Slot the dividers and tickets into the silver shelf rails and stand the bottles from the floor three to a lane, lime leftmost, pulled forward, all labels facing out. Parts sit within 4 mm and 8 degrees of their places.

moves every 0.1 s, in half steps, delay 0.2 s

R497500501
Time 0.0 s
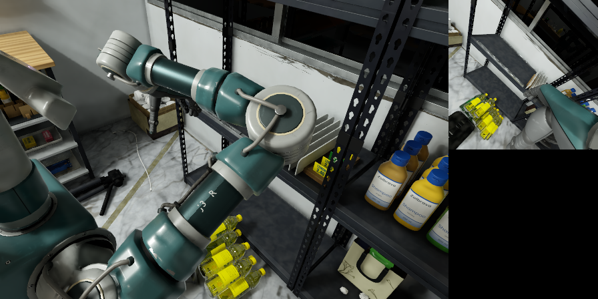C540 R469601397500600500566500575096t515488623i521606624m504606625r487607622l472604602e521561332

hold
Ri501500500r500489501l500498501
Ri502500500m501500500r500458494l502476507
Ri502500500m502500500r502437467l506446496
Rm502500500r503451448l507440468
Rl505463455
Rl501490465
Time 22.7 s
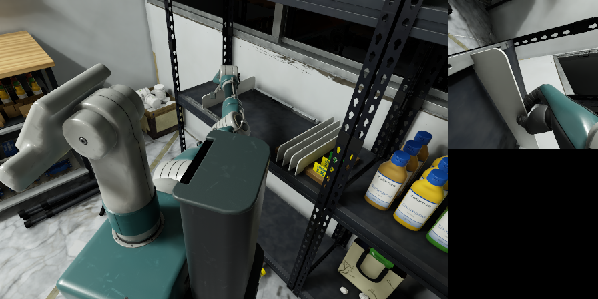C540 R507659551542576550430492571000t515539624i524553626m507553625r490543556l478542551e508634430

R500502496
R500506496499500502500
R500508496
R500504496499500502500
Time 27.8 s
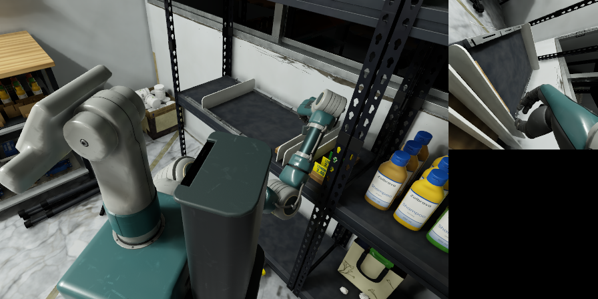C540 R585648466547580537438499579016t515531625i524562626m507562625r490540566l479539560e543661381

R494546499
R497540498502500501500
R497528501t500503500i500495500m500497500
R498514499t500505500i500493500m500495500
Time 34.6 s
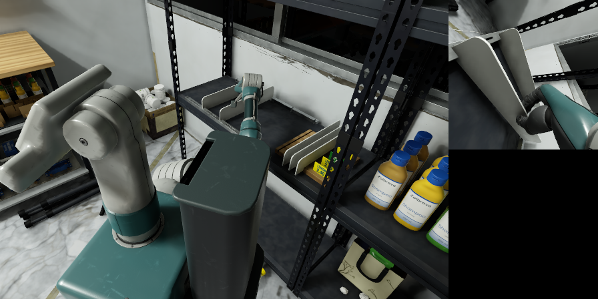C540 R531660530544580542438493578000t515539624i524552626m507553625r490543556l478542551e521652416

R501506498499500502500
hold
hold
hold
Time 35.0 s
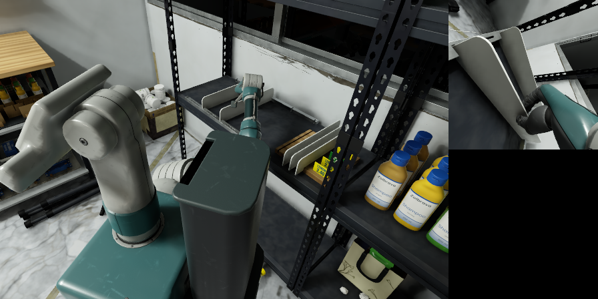C540 R531662530543581541438493578000t515539624i524552626m507553625r490543556l478542551e520651416

hold
Rt502514495i498492497m499495498
Rt501506498i499497499m499498499
Rt500499500i500501500m500501500
Rt500499500i500501500
Rt500498500i500502500m501502500
Rt500498500i500502500m500502500
Rt500496500i500505500m500505500
Rt500495500i500508500m500506500r500499502l500499501
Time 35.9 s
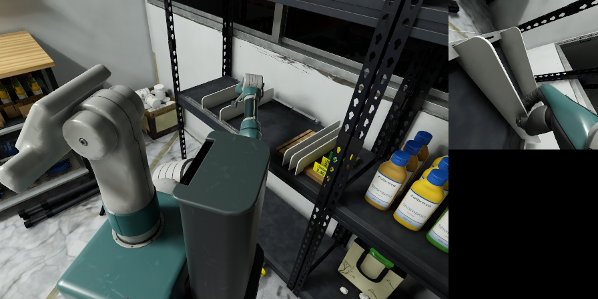C540 R531662530543581541438494578004t515536624i524554626m507556625r490543556l478542551e520651416

Rt500497500i500506500m500505500r500498506l500498505
Rr500498504l500499504
Rr500498506l501499506
R498476499r500499505
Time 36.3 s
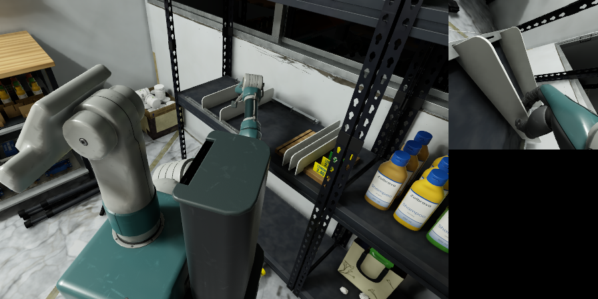C540 R532662530543581541438494578015t515532624i524562626m507562625r490541560l478540555e520651416

R499450497l501499504
R508432498509510505500r500500502
R524430498519522511500l500500501
R536448498529534517500r500500501
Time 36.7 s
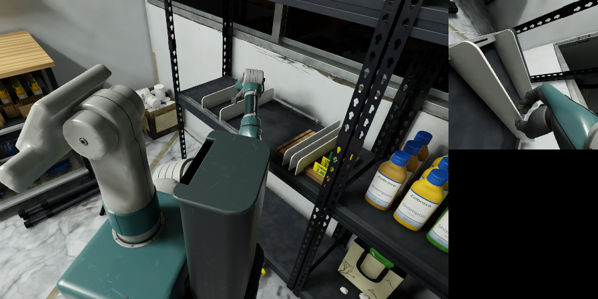C540 R532653530543580542440491580015t515532624i524562626m507562625r490540565l479539559e520649418

R543470497535542523500
R545484498539546525500
R543488497540546523500
R542490495538546522500
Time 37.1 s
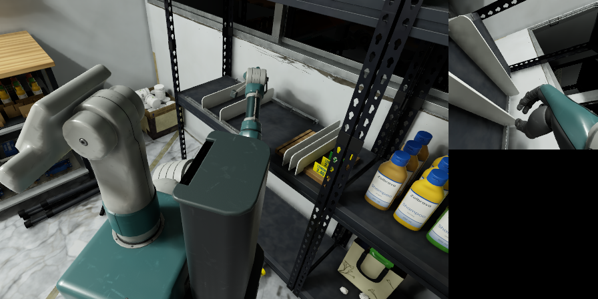C540 R542645530543576548469462587015t515532624i524562626m507562625r490540566l479539560e518656415

R542488492536546521500
R543486486535548523500
R545482478535548523500
R547476467534550522500
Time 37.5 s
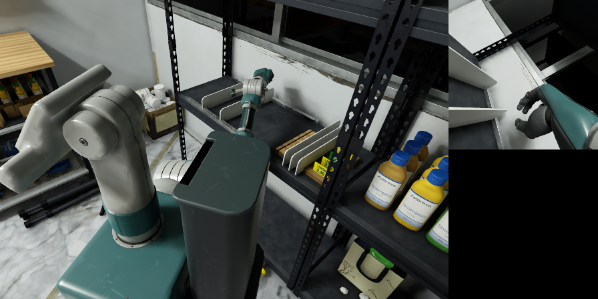C540 R552642528548570553507437577015t515532624i524562626m507562625r490540566l479539560e508665414

R549470457531552523500
R550464441526554522500
R553458425524556523500e449482524
R554458411522556527500e465480521
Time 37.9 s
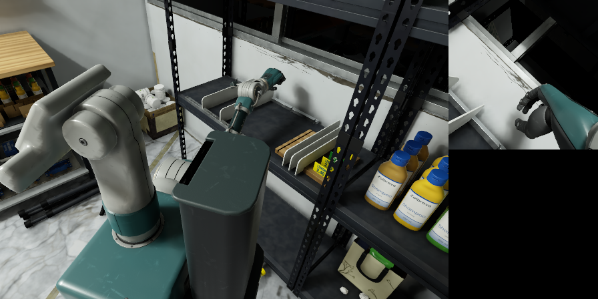C540 R563636519556566549544426551015t515532624i524562626m507562625r490540566l479539560e492666419

R554464404522556527500
R552474403522554527500
R550484406523554528500
R547492407525554529500
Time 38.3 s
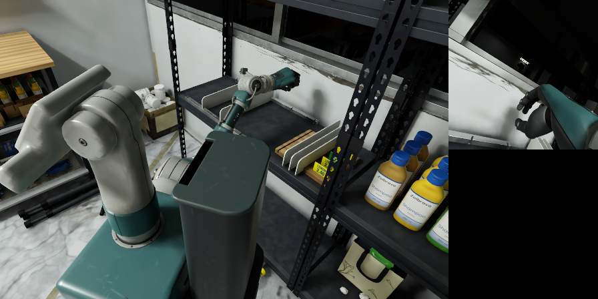C540 R574629498561570538571431514015t515532624i524562626m507562625r490540566l479539560e485662423

R546496409525554529500
R544504410524552530500
R544508410527552530500e516466516
R543512411527552530500e521466515
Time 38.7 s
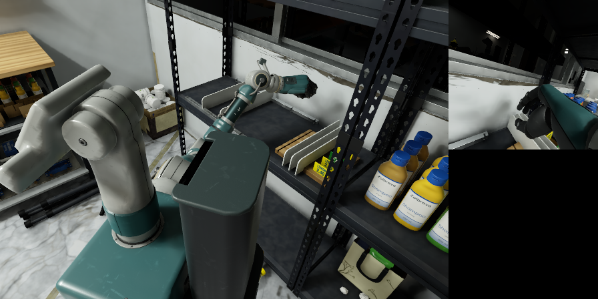C540 R583629478558576529581449472015t515532624i524562626m507562625r490540566l479539560e484656427

R543518414527552530500
R544530417526548527500
R544540421523546525500
R536550438518536520500
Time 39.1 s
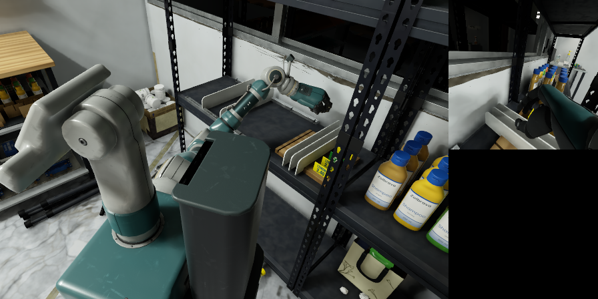C540 R592634460551582525571476434015t515532624i524562626m507562625r490540566l479539560e488648430

R527554458513524514500
R518548478507514509500
R510536492
R502522497500502500500
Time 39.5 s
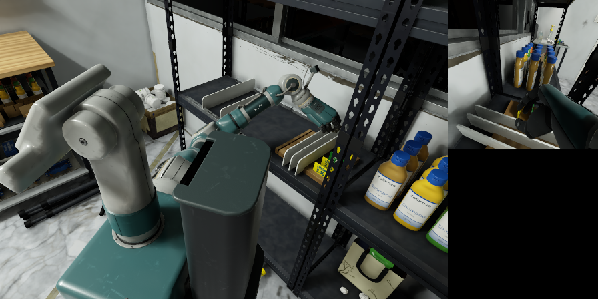C540 R599645450547585524558491419015t515532624i524562626m507562625r490540566l479539560e490644431

R499510497500502500500
R499504497
hold
hold
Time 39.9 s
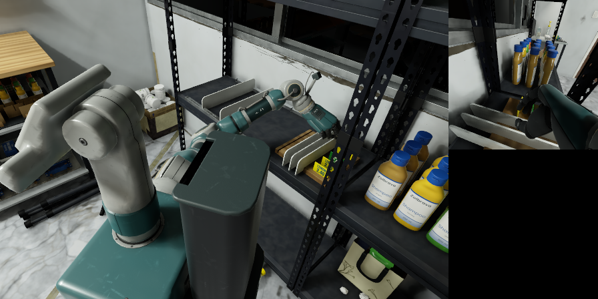C540 R599649450547585524557492418015t515532624i524562626m507562625r490540566l479539560e490645431

hold
R497508485501500498500
R496520475501502498500
R496538479
R498550492
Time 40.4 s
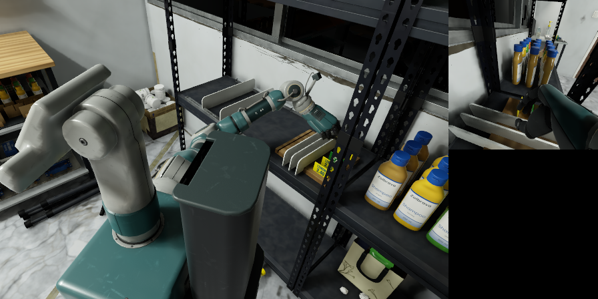C540 R599650449547585524557491418015t515532624i524562626m507562625r490540566l479539560e490646431

R498546499
R498530499t500503500i500496500m499497500
R499516497t500505500i500494500m499495500
Ri500493499m500495500
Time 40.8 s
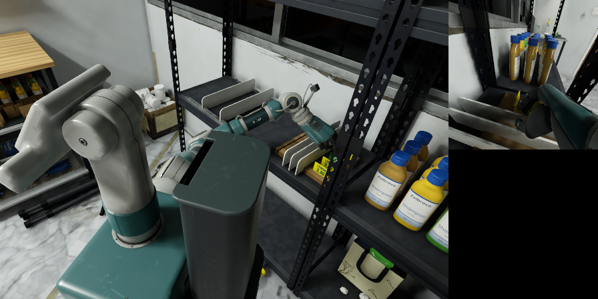C540 R599660446547585524556491418015t515532624i524562626m507562625r490540566l479539560e487651429

Rt500505500i499493499m500495500
Rt500499500i499494500m500495500
Ri500496500m500495500
Rt500503499i500499500m500499500
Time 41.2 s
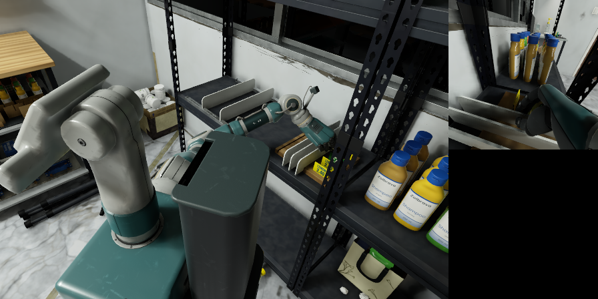C540 R599660446547585523556491418004t515535625i524553625m506556625r490540565l479539559e487650429

Rt501510497i499498498m500499498r499500500l500500499
R497504501t501516495i498495497m500496497r500500497l500500497
R497484501t502519494i498492497m499494497
R498456499r500500497l501501497
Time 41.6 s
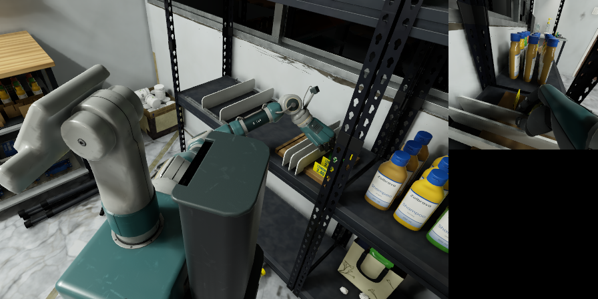C540 R599660446547585523556491418001t515536624i523552625m506553624r490540565l479539559e487650429

R499418497t502516494i498491496m499494497r500500497
R495400501t501510497i498494497m500496498l501501498
R475412527t501512496i498493497m500495497r500500497l500500498e517474507
R452438558500496500500t502514495m500494497l500500498e505490503
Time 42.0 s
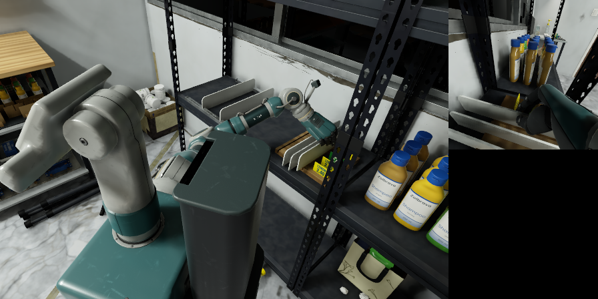C540 R599649446547585524556491418000t515538624i523551625m506553624r490540561l479540555e489645431

R436472578500494500500t502516494i498492497r500501497l500500498
R427500585502494501500m500494497l500501498
R426518587502494501500
R429524586500494500500r499501499l500501499
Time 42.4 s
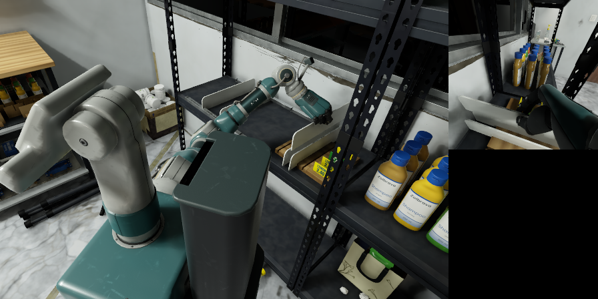C540 R588638460547585525558491419000t515538624i523552625m506553624r490541558l479540553e488645432

R429526586500494500500
R428524588
R426518587502502501500m499493496r500502499
R425512581502506501500
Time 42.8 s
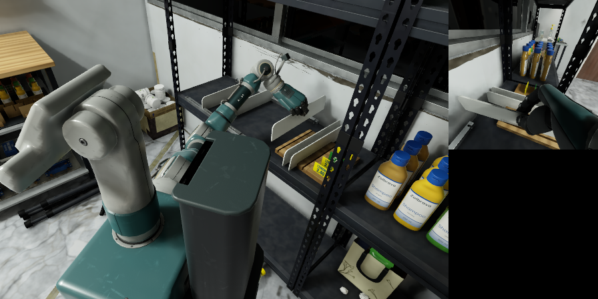C540 R573643479546585526561491421000t515538624i523552625m507553624r490542556l478542551e485645432

R428508571502506501500
R436510562
R453522544502502501500
R468534527
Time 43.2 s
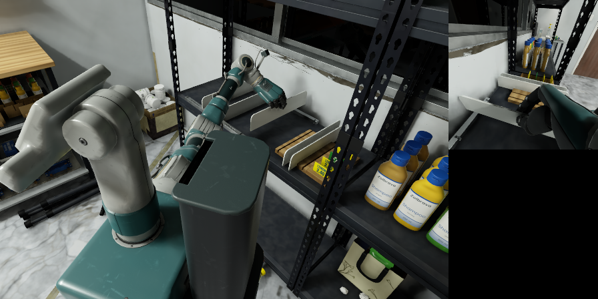C540 R558646497548585524558491419000t515538624i523552625m506552624r490543556l478542551e485636435

R483534513
R494526503
R499516497
R499506497
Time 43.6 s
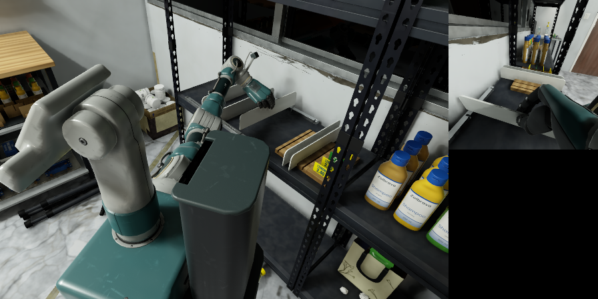C540 R552652503548585524557491418000t515538624i523552625m506552624r490543556l478542551e486633435

R500500496
R500498496
hold
hold
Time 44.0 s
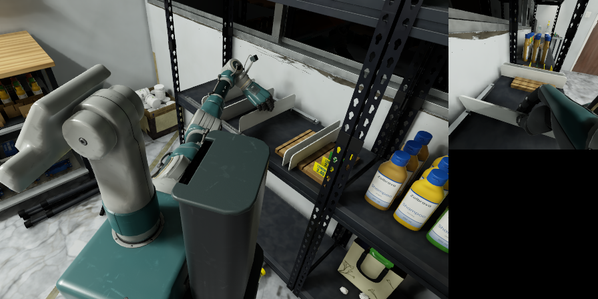C540 R552655503547585525558492419000t515538624i523552625m506552624r490543556l478542551e485635435

hold
hold
R501498494
hold
hold
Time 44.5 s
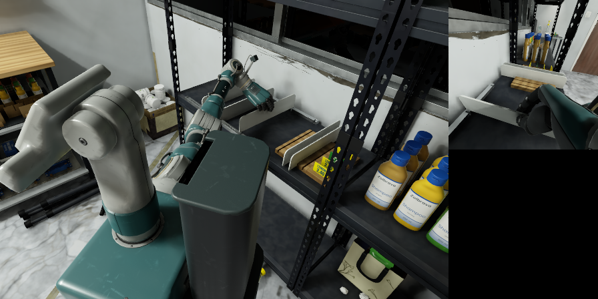C540 R552655503547585525558492419000t515538624i523552625m506552624r490543556l478542551e485635435

hold
R500496496
R500494496507498500500
R503494495513496501500t501516494i499493497
R503500495512498500500
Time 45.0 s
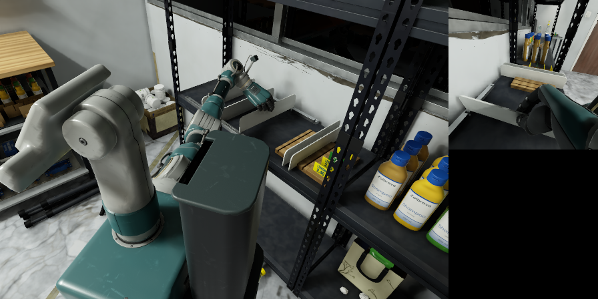C540 R552655503547584525558492419000t515538624i523552625m506552624r490543556l478542551e485635435

R502504497
R499510497
R500510496
R497508494
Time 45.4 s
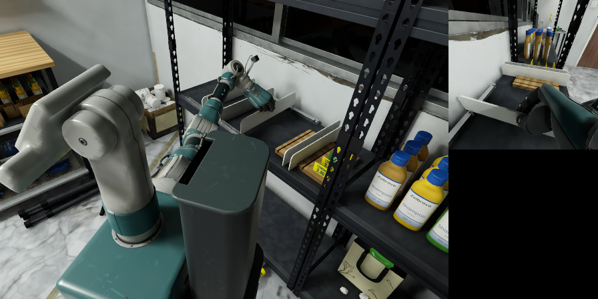C540 R553656503547583531559497419000t514538624i523552625m506552624r490543556l478542551e483639434

R495504493
R496504495
R499504497499500502500
R499504497
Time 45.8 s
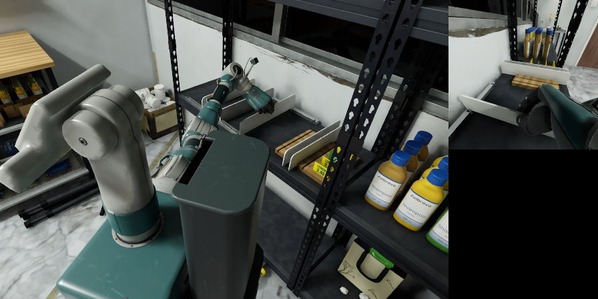C540 R552657502547582531559497419000t515538624i523552625m506552624r490543556l478542551e482641434

R499502497
R499502497499500502500
R502502497
R502502497
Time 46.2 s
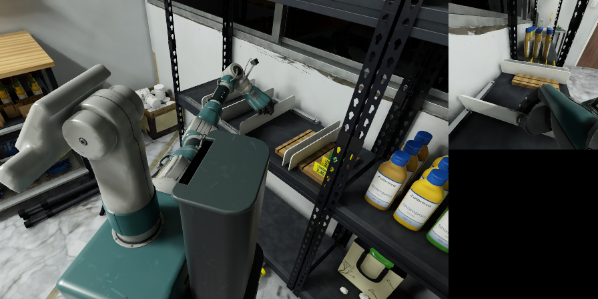C540 R552658503546583531559497419000t515538624i523552625m506552624r490543556l478542551e482640434

R499502497
R501504498497500501500
R501508498
R501510498498498503500
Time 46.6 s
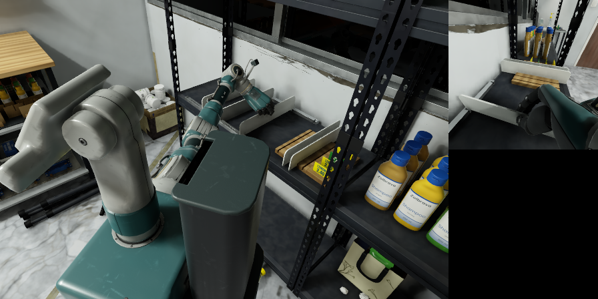C540 R552659503546583530559497419000t515538624i523552625m506552624r490543556l478542551e483640434

R499500497500500500500
hold
hold
hold
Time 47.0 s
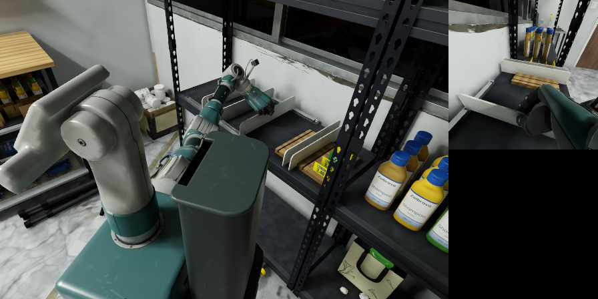C540 R552659503546584529558496419000t515538624i523552625m506552624r490543556l478542551e483640434

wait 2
R499490497502498501500
R499480497
R501474498500500500500
R502474497
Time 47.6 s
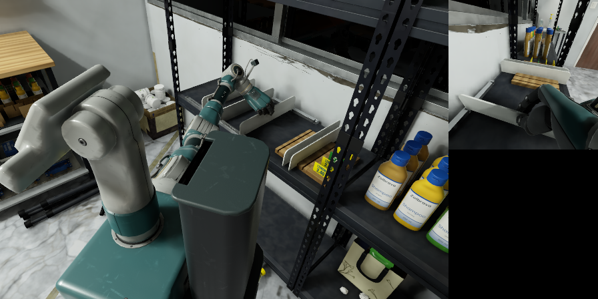C540 R552659503546584530559497419000t515538624i523552625m506553624r490543556l478542551e483640434

R500482496
R499490497
hold
hold
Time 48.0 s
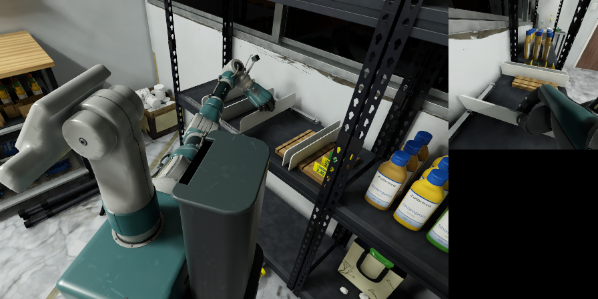C540 R552654503546584530559497419000t514538624i523552625m506553624r490543556l478542551e483638435

hold
hold
R498500499503500499500
R500504500504498498500i499494498m499492496
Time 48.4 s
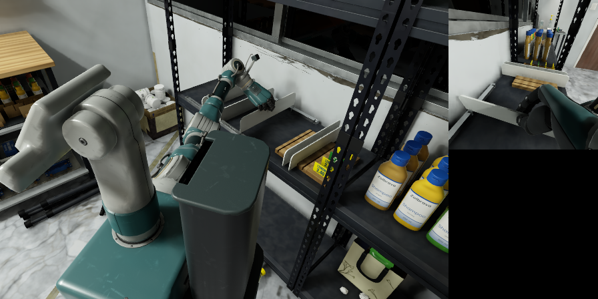C540 R552654503546584530559497419000t514538624i523552625m506553624r490543556l478542551e484638435

R501508498
R499508497
R499508497
R499508495
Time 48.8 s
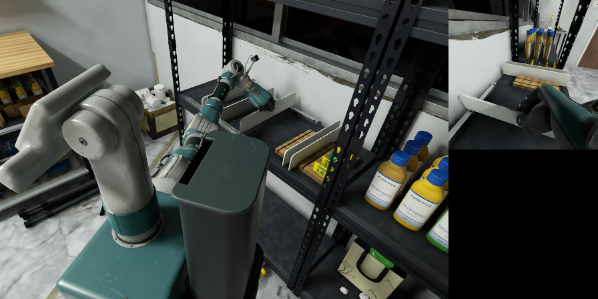C540 R552655503546583531560497420000t514538624i524552625m505553624r490543556l478542551e483639434

R497506494
R497504494
R498506496
R499506497499502502500
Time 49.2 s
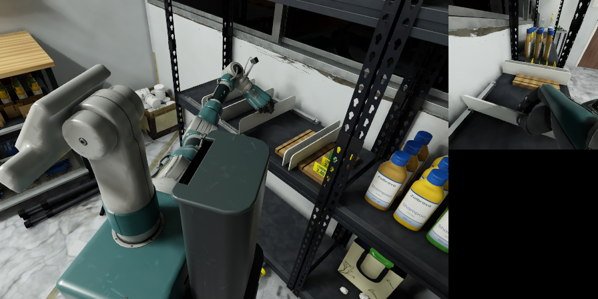C540 R552657503546583531560497420000t514538624i524552625m505552624r490543556l478542551e482641434

R498506499
R500508500
R499498497
hold
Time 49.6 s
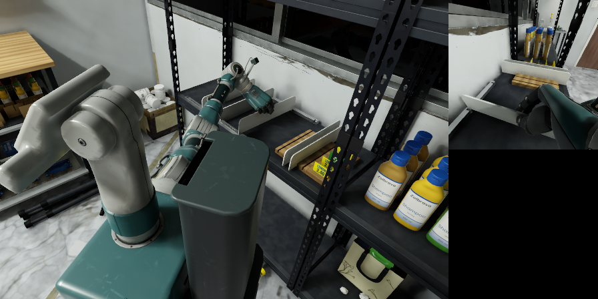C540 R552657503546584531559497419000t515538624i524552625m505552624r490543556l478542551e483640434

hold
R500500496
hold
hold
R501496498
